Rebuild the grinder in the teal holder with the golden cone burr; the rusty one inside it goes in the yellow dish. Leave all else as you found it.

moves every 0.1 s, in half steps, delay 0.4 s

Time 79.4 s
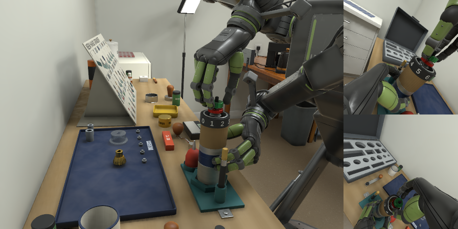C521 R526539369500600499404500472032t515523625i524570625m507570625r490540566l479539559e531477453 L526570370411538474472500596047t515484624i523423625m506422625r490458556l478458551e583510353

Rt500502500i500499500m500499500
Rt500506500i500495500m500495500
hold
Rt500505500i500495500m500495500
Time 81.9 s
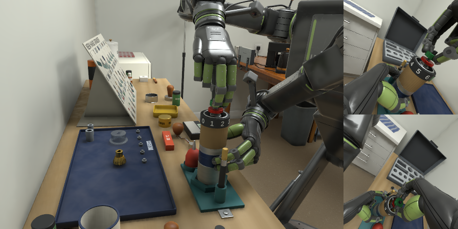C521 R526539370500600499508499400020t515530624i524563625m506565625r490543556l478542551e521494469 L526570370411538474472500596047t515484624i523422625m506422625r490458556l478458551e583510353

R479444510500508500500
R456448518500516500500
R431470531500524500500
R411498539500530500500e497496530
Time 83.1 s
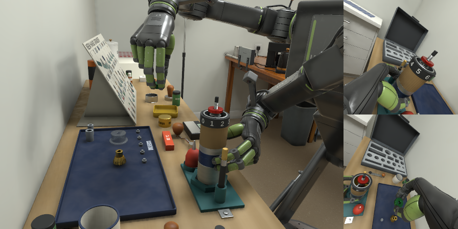C521 R490538384501600499466500406020t515530624i524563625m507565625r490543556l478542551e520493479 L526570370411538474472500596047t515484624i523422625m506422625r490458556l478458551e583510353

R419554534500530500500m499493498
R423558532500528502500t501514496i499494498m499492497
R438572524500522502500t501516495i498493498
R459584516500514502500
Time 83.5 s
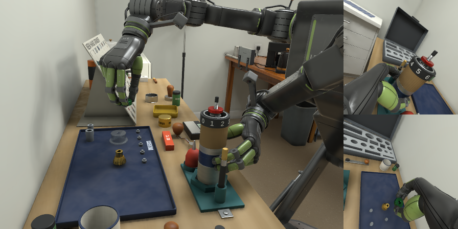C521 R471551392501600499446500416020t515530624i524563625m507565625r490543556l478542551e519498480 L526570370411538474472500596047t515484624i523422625m506422625r490458556l478458551e583510353

R483588508500506502500m500492497
R496580502500502502500t501513496i499494498m500493497
R502566500t500510498i500495499m500494498e505534485
R504550498e505524485
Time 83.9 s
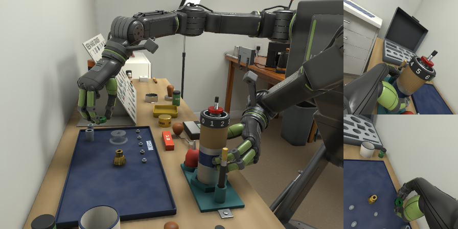C521 R459568397501600500435500424019t515530624i523563625m506565625r490543556l478542551e519507477 L526570370411538474472500596047t515484624i523422625m507422625r490458556l478458551e583510353

R504530500e503516490
R504516500t500511497
hold
hold
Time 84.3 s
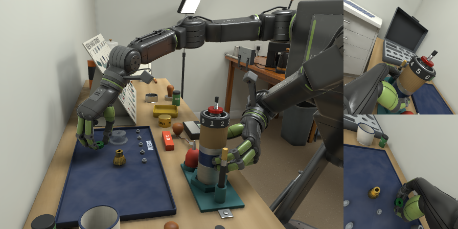C521 R459581397500600500434500425020t515530624i524563625m506565625r490543556l478542551e520515474 L526570370411538474472500596047t515484624i523422625m507422625r490458556l478458551e583510353

hold
hold
hold
R504496500
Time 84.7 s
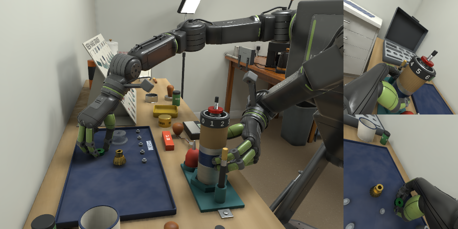C521 R459583397500600500434500425019t515530624i524563625m506565625r490543556l478542551e520516474 L526570370411538474471500596047t515484624i523422625m507422625r490458556l478458551e583510353

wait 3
R504498500
R504502500
R504504500
R502504500
R502504500
R504496500 L502498500500500500500
Rt501513496i499495498
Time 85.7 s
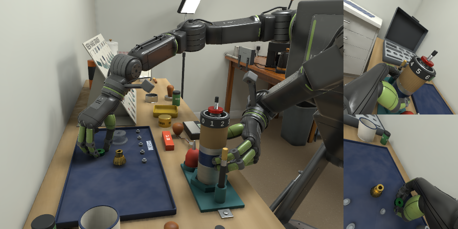C521 R459583397500600500434500425019t515530624i524563625m506565625r490543556l478542551e520516474 L526570370411538474472500596047t515484624i523422625m507422625r490458556l478458551e583510353

R502498502
R502498502m500493497
hold
hold
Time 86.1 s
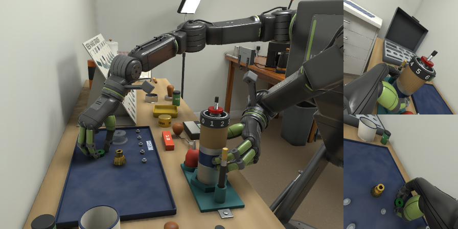C521 R459584396500600500434500425019t515530624i524563625m506565625r490543556l478542551e520516473 L526570370412538473471500596047t515484624i523422625m506422625r490458556l478458551e583510353

Rt500511497m500494498 L502500500
R504496500t500505499i499498500m500497499 L502502500
R504490500t500499500i500501500m500501500
R502484500t500498500i500503500m500503500
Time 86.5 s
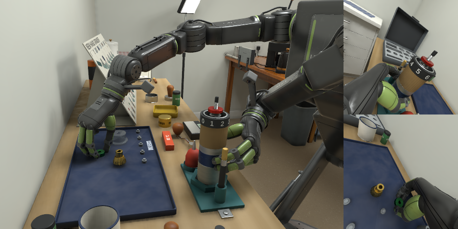C521 R459584397500600500434500425019t515530624i524563625m506565625r490543556l478542551e520516473 L526570370412538474471500596047t515484624i523422625m506422625r490458556l478458551e583510353

R502470500t500496500i500504500m500504500
R504452500t500486500i500513500m500513500r500499502l500499501
R508432497500498500500t500478500i500521500m500520500r500498506l500499503
R518420496500496500500i500518500r500499504l500499503
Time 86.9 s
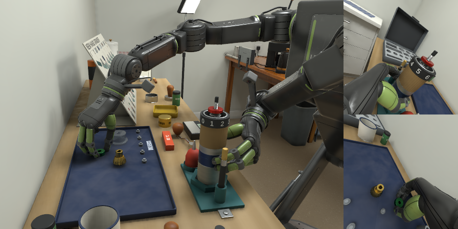C521 R459582397500600500434500425023t515528624i524565625m506567625r490543556l478542551e520516474 L526570370411538474471500596047t515484624i523422625m506422625r490458556l478458551e583510353

R541416486500490500500r500497504l501498505
R562418476500482500500r500498504l501499504e500456518
R577424468500476500500l500500503e499456508
R583430468502474500500r500500502l500500502
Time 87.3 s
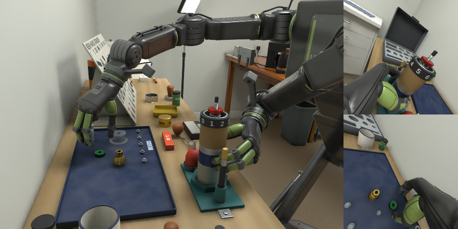C521 R461570396500600499435500424062t515509625i524585625m506586625r490541560l478541554e519509477 L526570370411538474471500596047t515484624i523423625m506422625r490458556l478458551e583510353

R585434468502474500500r500500502
R585434466500474500500
R587434465500474498500r500501501l500500501
R587434465500474498500e507466487
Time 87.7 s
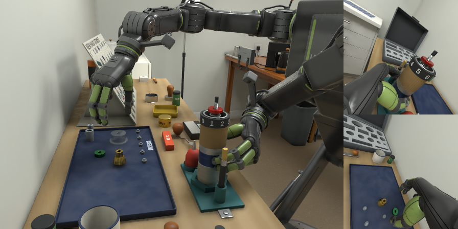C521 R476553390500600500449500414068t515505624i524588625m506588625r490539564l478540558e519500480 L526570370411538474471500596047t515484624i523423625m506422625r490458556l478458551e583510353

R585434466500474500500
R587438465500474500500
R593448463500474500500
R597464462502476500500
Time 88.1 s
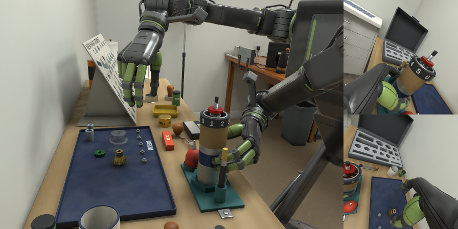C521 R494539383500600499466499406068t515505624i524588625m506588625r490540566l478539559e520493479 L526570370411538474471500596047t515484624i523422625m506422625r490458556l478458551e583510353

R597490462500474500500
R589520465500474498500e503506468
R560550478500476498500e498522478
R529570489500480500500
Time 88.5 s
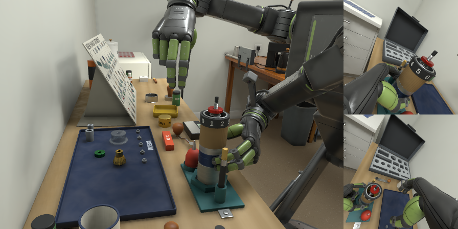C521 R513529375499600500485500401068t515505624i524588625m506588625r490540566l478539560e521488474 L526570370411538474471500596047t515484624i523423625m506422625r490458556l478458551e583510353

R508568497500486500500
R502554500500490500500
R502534502500494500500
R502518502
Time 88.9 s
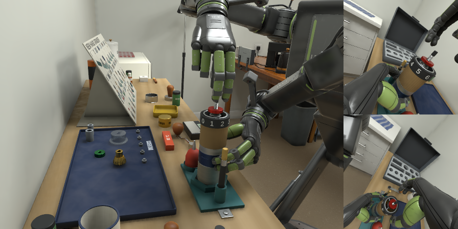C521 R526538370500600500502500400068t515505624i524588625m506588625r490540566l478539560e521492469 L526570370411538474471500596047t515484624i523423625m506422625r490458556l478458551e583510353

R502506500500498500500
hold
hold
hold
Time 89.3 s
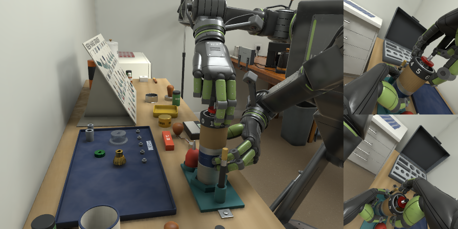C521 R527547370500600500507500400068t515505624i524588625m506588625r490540566l478539560e520498469 L526570370411538474471500596047t515484624i523423625m506422625r490458556l478458551e583510353

Rt500511500i500494500m500489500
hold
Rt500505500i500494500m500495500
Rt500498500i500494500m501500500
Rt500503500i500498500m500498499
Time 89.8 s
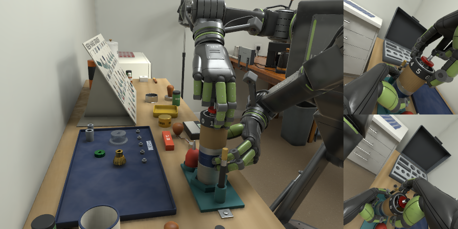C521 R527547370500600500508500400063t515508624i524587625m506585625r490540566l478539560e520498469 L526570370411538474471500596047t515484624i523423625m506422625r490458556l478458551e583510353

Rt501510499i499497500m500495499r500500498l501500498
Rt501515499i499496500m500492499r500500497
Ri499495500m500492499r500500497l501500497
R502494502t500515498i500493499m500490498r500500497
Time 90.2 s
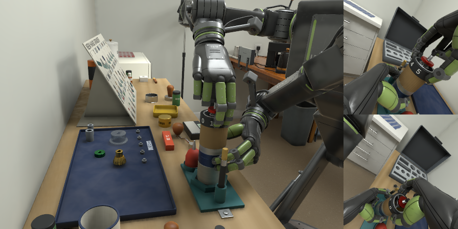C521 R527547370500600500508500400055t515511624i524580625m506581625r490540566l478539559e520498469 L526570370411538474471500596047t515484624i523423625m506422625r490458556l478458551e583510353

R502486502r500500497l501500498
R502472500r500500497l500500498
R502456500r500500497l500500498
R498438500e506468499
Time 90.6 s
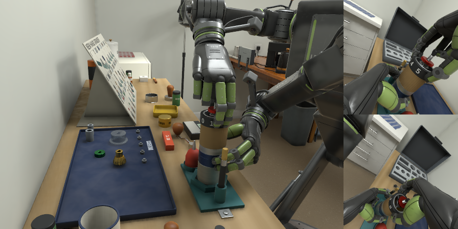C521 R527546370500600500508500400052t515513624i524579625m506581625r490540562l479539556e520498469 L526570370411538474471500596047t515484624i523423625m506422625r490458556l478458551e583510353

R490422501500502500500i499494500r500501497l500501498
R466430501500504500500
R430454501500506500500
R407494499500508500500r499501499l500501499
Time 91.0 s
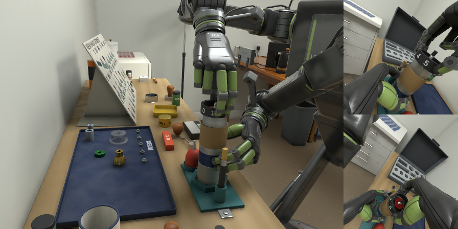C521 R526536370500600500508500400052t515513624i524579625m506581625r490540559l479539554e521494469 L526570370411538474471500596047t515484624i523423625m506422625r490458556l478458551e583510353

R405532499500508500500
R414558500500506500500e498534484
R424574501500506500500r500502499l500501499
R436586500
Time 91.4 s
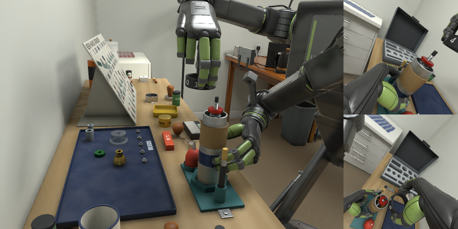C521 R513529370500600500504500400052t515513624i524579625m506581625r490541557l479541552e522492467 L526570370411538474471500596047t515484624i523423625m506422625r490458556l478458551e583510353

R448594499500504502500
R466598499
R484604500
R498602500e505552491
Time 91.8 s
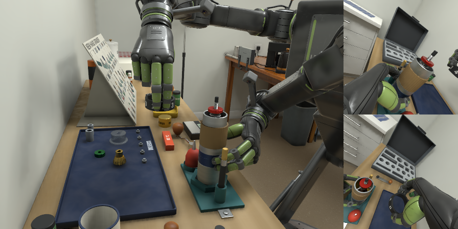C521 R495544370501600500500500400052t515513624i524579625m506581625r490543556l478542551e522501463 L526570370411538474471500596047t515484624i523423625m506422625r490458556l478458551e583510353

R502592500e507544491
R502576500498502500500
R502560500
R502540500
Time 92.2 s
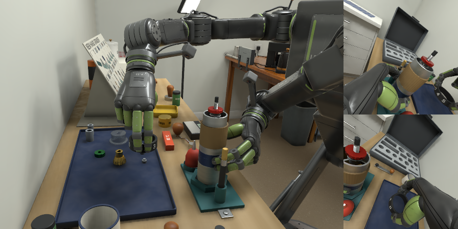C521 R490569369500600500499500400052t515513624i524579625m506581625r490543556l478542551e522513460 L526570370411538474471500596047t515484624i523423625m506422625r490458556l478458551e583510353

R502524502
R502510502
R502502500
hold
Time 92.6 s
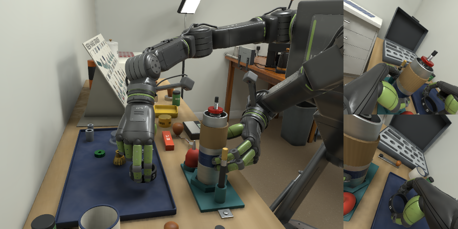C521 R490581369500600500498500400052t515513624i524579625m506581625r490543556l478542551e524521459 L526570370411538474471500596047t515484624i523423625m506422625r490458556l478458551e583510353

hold
hold
hold
hold
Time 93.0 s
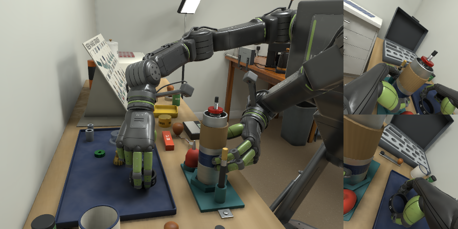C521 R490583369500600500498500400053t515513624i524579625m506581625r490543556l478542551e524522458 L526570370411538474471500596047t515484624i523422625m506422625r490458556l478458551e583510353

R502498502
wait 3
Rt500507500i500497500m500495500 L504502502
Rt500499500i500500501m500499500 L504502504
Rt500498500i500502500m500502500
Rt500497500i500504500m500504500
R502494502t500493500i500509500m500508500r500499502l500499501
R502484502t500494500i500507500m500506500r500497504l501498505
R502466500t500497500m500503500r500499505l500499503
R504450500r500499503l501499505
R506432501500506500500r500500502l501499504
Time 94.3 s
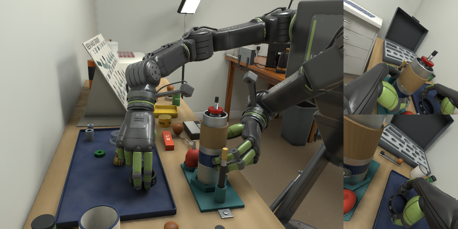C521 R490583369500600500498500400059t515509624i524582626m506584626r490543556l478542551e524521459 L526570370411538473471500596047t515484624i523422625m506422625r490458556l478458551e583510353

R508420501500516500500r500500502e490448519
R514418503500536500500r500500502l500500502e486430523
R522420500500554500500r500500502
R528428501500564500500r500500502l500500501
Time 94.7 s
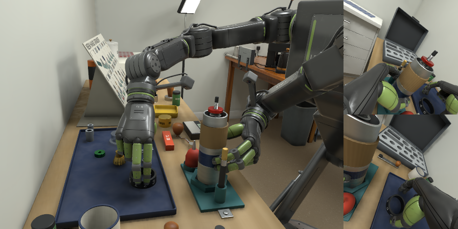C521 R490575369500600500497500400069t515505624i524588626m506589626r490541561l478540556e523516461 L526570370411538473471500596047t515484624i523422625m507422625r490458556l478458551e583510353

R530432499500568500500r500500502
R530438499500570500500e509450487
R532432499498578500500r500499501e513456473
R534426501498586498500e522450456
